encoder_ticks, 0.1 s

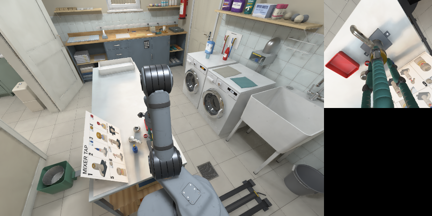R joints -22 31 22 132 -7 30 74, 480 15 1000, 1 0 -100, -100 3 -1, 50. Torso joints 858. Base. Camera 17 140 1697, 68 -26 -69, -35 -94 0
1801,2401,2297,3545,1968,2391,2891,50,858,0,0,2048

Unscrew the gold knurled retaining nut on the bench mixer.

1802,2401,2296,3546,1968,2391,2892,39,858,0,0,2048
